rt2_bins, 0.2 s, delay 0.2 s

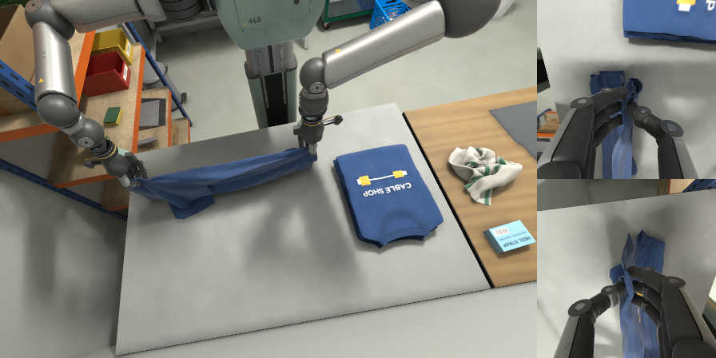R 380 -551 998, 13 -1 -99, -99 1 -14, 4, tips 0 -9 143, 23 10 145, 0 12 146, -23 10 145. L 385 45 985, 0 0 -100, 100 -1 0, 3, tips 0 9 143, 23 -7 145, 0 -12 146, -23 -9 145. Base. Camera 817 -100 1709, -43 -1 -90, 18 98 -10

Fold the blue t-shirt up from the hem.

0 137 128 117 127 132 128 255 128 128 128 128 128 128 128 128 128 128 128 128 137 127 117 128 129 127 255 128 128 128 128 128 128 128 128 128 128 128 128 128 128 128
